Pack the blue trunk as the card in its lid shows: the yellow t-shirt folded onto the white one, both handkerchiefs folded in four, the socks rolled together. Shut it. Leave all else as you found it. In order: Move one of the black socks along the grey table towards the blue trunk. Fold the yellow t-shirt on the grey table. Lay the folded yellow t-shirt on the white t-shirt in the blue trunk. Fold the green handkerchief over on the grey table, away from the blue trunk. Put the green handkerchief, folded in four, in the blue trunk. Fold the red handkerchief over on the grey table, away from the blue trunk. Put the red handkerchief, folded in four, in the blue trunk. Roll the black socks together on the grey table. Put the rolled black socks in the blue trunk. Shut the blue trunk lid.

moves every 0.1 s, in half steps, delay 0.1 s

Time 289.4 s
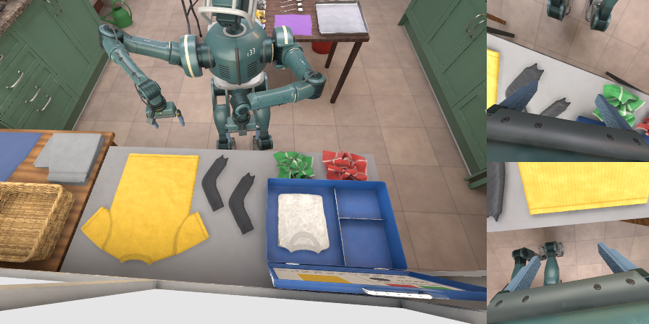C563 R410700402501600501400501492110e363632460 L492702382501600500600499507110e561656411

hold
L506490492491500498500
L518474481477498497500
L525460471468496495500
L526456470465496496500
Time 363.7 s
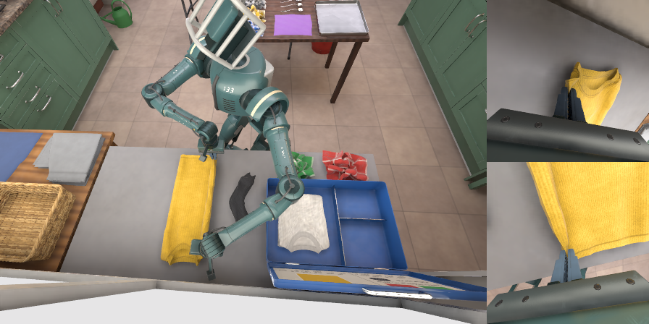C563 R458729375496600500400496507003e399671419 L451730271466594502406466506004e533675312

R513516500501500493500e503524500 L508516499
R508510499e503522500 L506510499
hold
hold
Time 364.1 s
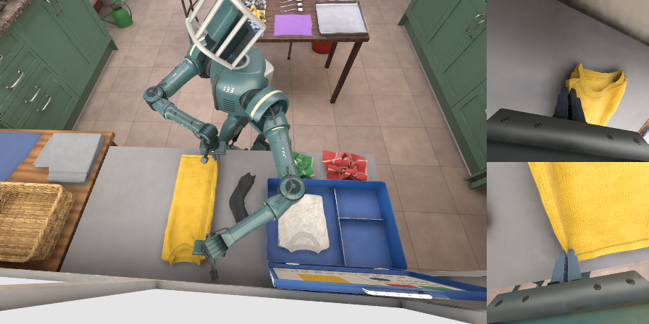C563 R460731374500600500400500507003e400675419 L453732271466594502406466506004e534675312

hold
R502500501498500499510 L503498500498500499510
R504500501500500500514 L507498501500498497513
R507500501500500500500 L508498499501498496500
R508500499500500500522 L508498499501500496512
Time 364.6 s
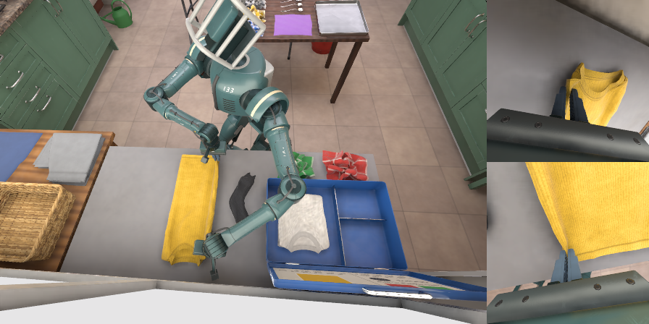C563 R460731374500600500400500507003e400675419 L454732271467594502406467506014e534675312

R507500501 L507496501
R507500501500500500519 L507496501500500497509
R508500499 L508496499498500496500
R508498499 L510498500499500494500
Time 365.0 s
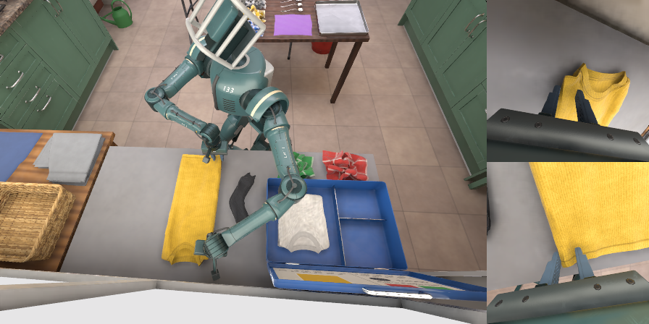C563 R462731374500600500400500507034e401675418 L455731271469595502405469506035e535674312

R510494500500498497500 L516494499501500493500
R514488501499498494500 L520488498500500490500
R516486499499500492500 L522486497499500489500
R514482498 L518482499499500489500
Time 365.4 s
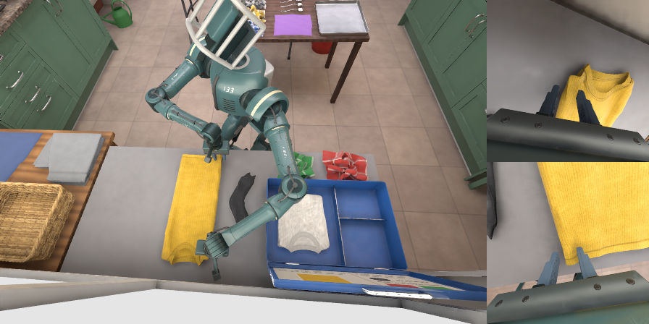C563 R464730374502600500400502506034e402675418 L458730270474597502404474506035e535674312

R493462499 L506464505498500486500
R469442501500500503500 L493444512499500484500
R455432503501500506500 L485432516499500482500
R456436504501500506500 L487436513499500484500
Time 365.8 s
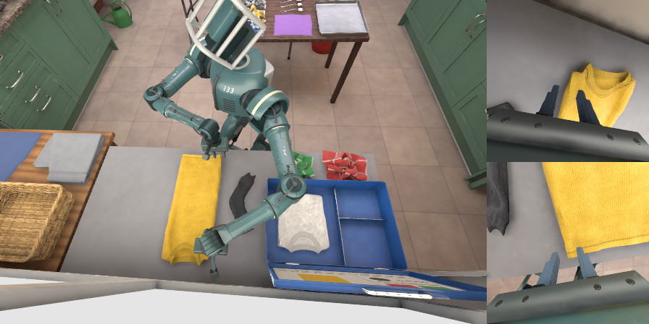C563 R463722374503600499400503506034e400672419 L460723271483599501402483506035e533671312

R473458502501500506500 L494460508500500490500
L499484504
R500500500
hold
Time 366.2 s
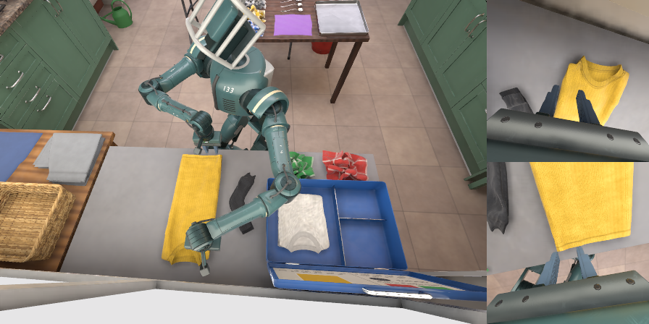C563 R457713375500600500400500506034e398667421 L458714273491600500401491506035e528668311

R494500501500498500504 L495500506500498500503
R471496508500490500500 L482498539501490498500
R443494514500482500503 L467496578502482497504
R428492520500476500500 L460492600501476496500
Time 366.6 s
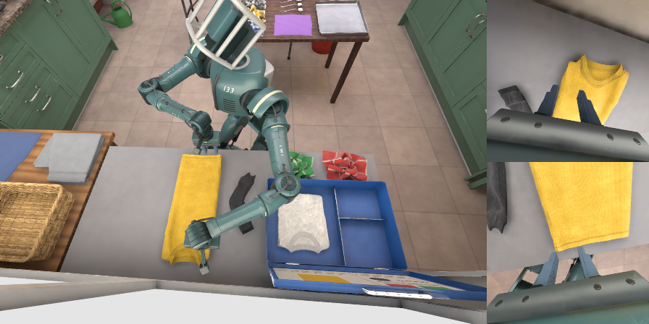C563 R455713375500600500400500503038e396667422 L457713276492600500400492503038e528668311

R426492521500474500503 L459492602501474496503
R428492520500474500500 L460492600502474497500e480490500
R427492519500476500503 L460492600502474497503
R427490519500476500500 L460490600502476497500
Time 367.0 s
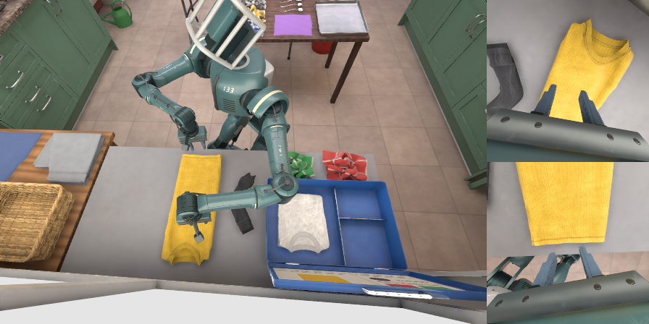C563 R438711380500600499401500483046e385667435 L447711299494600499402494483047e524666311

R426490521502476501504 L458492599502476497504
R427492522502474501500 L458492599502474497500
R428492520500474500503 L460492600502474497503
R427492519500474500500 L460490600502474497500
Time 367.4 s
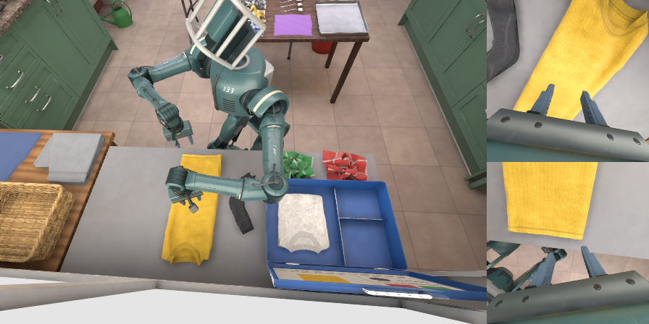C563 R423709384500600500406500465053e379667446 L438709320496600499406496466054e513665311

R427492519500476500503 L458492599502474497503
R427492519502476501500e482492549 L458492599502474497500
R427490519500476503503 L458492599502476497503
R428490520499474502500 L458490599502476497500e422484525
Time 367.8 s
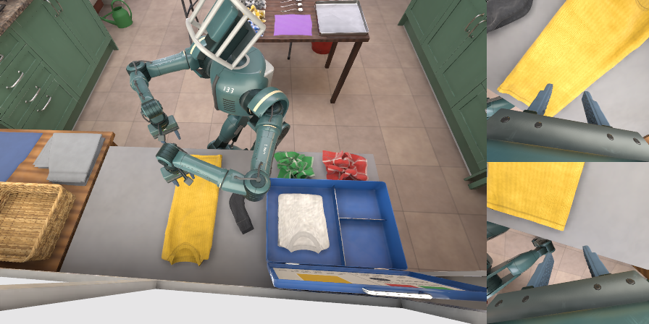C563 R409708388501600500413501451056e376667454 L431708339498600499413498451057e502664313

R431492520500476500500 L462492592502476497500e427480529
R456496514500486500500 L476496560501484498500e454488520
hold
R501498498
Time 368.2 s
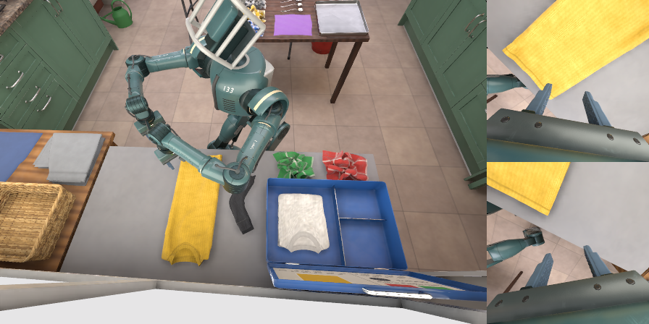C563 R396706391501600500421500438059e374667462 L423706357500600500421500438060e488661318

R501498498502500501500
hold
R500500500
hold
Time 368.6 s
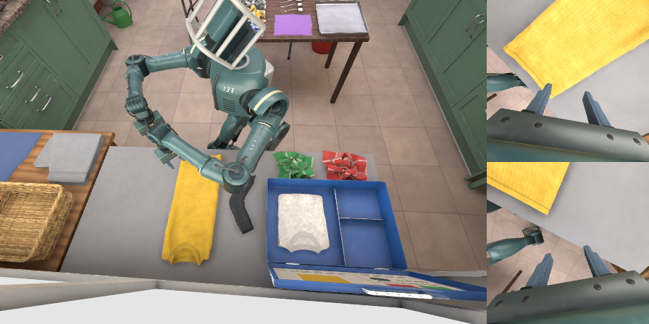C563 R396706391500600500421500438059e374666461 L423706357500600500422500438060e488661318

hold
hold
R501500498
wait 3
B501499502
B503496510
B507493521
B510489533
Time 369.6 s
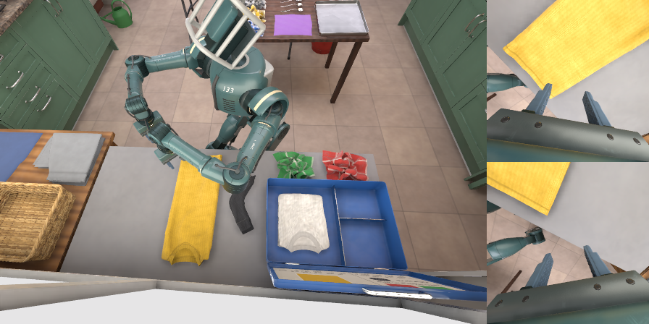C563 R396706390500600500422500437059e373666460 L424706356500600500422500437060e489661318

L498500499 B514485544
B517481553
B520479562
B522477569
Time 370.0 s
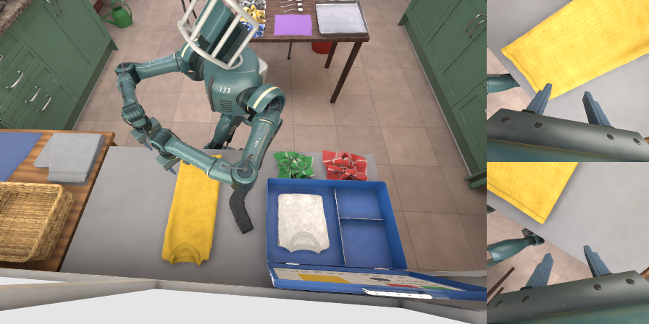C563 R395706378500600500432500427059e360666441 L427706348500600500432500427060e498661320

B524475575
B526474578
B527473581
B527473582
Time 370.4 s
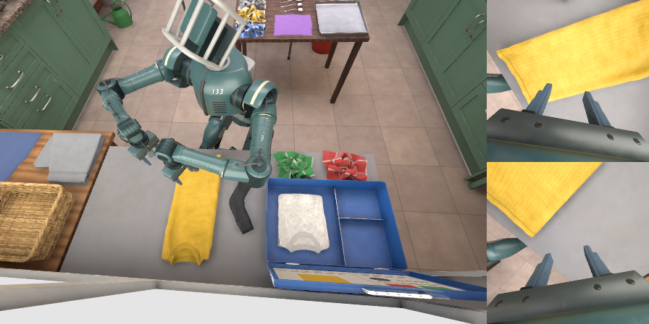C563 R396706362500600500447500415059e351666420 L433706338500600500447500415060e507661324

B527473581
B526474578
B524475574
B522477569
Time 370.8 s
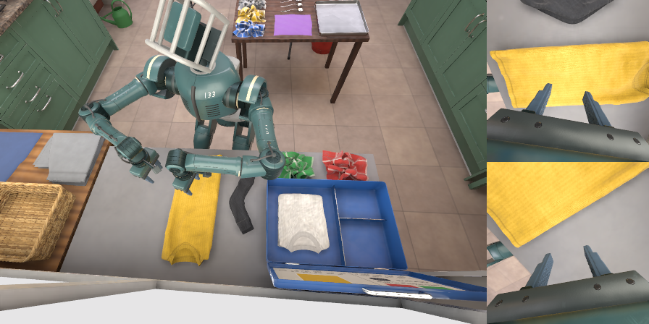C563 R403706340500600500471500404059e344666381 L444706327500600500471500404060e520661333

B520479562
B517482553
B514486543
B510489533
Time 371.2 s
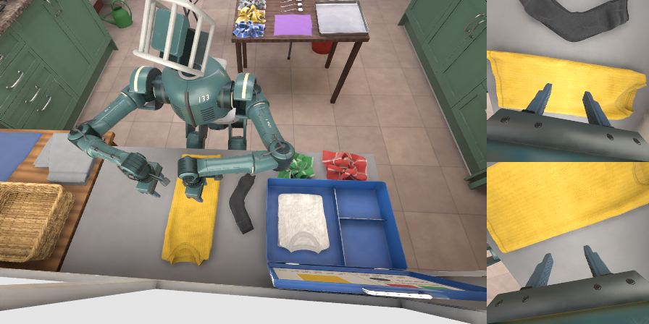C563 R410706327500600500488500401059e345666359 L453706321500600500488500401060e527661340

B507493522
B503496510
hold
hold
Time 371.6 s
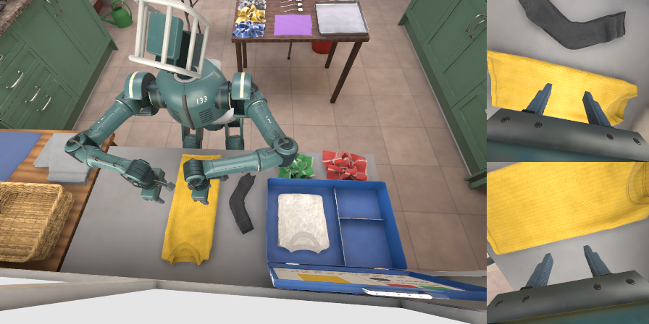C563 R413706323500600500493500400059e346666353 L456706320500600500493500400060e528661342

hold
L500500500
hold
hold
R503526500 L503528500
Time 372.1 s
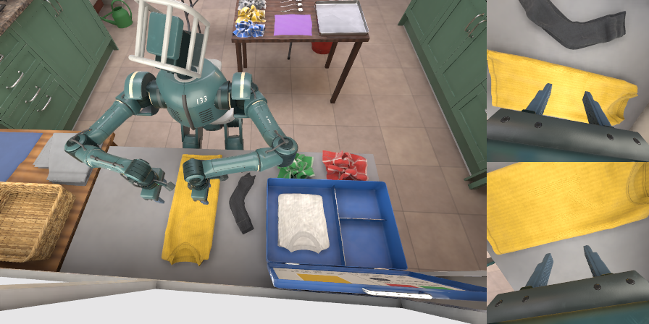C563 R413706323500600500493500400059e346666353 L456706320500600500493500400060e528661342

R507552498 L506556499
R510566497 L507570498
R510564497 L507568498500498500500
R507564498500498500500 L507566498
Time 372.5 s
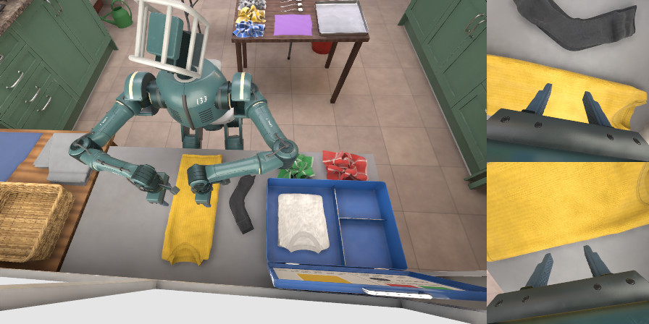C563 R414718322500600500493500400059e346672353 L457719320500600500493500400060e530667342

R507562498 L507564498
R504552498 L504552498
R502540501 L502540501
R499532502 L500532500
